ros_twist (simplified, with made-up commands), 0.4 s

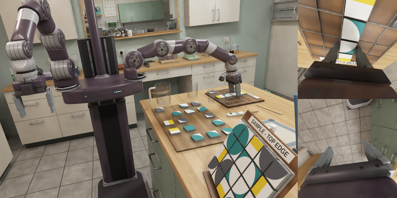R 424 -242 232, 0 0 -100, 0 100 0, 94. L 112 801 31, 0 20 -98, -100 -3 0, 54. Base. Camera 1226 29 515, -92 18 -35, 22 97 -9

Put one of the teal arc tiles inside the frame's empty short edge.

right_twist: {linear: {x: 0.000, y: 0.000, z: 0.000}, angular: {x: 0.00, y: 0.00, z: 0.00}}
right_gripper: {position: 0.094}
left_twist: {linear: {x: 0.041, y: -0.043, z: 0.056}, angular: {x: 0.00, y: 0.00, z: 0.00}}
left_gripper: {position: 0.054}
cmd_vel: {linear: {x: 0.000, y: 0.000}, angular: {z: 0.000}}
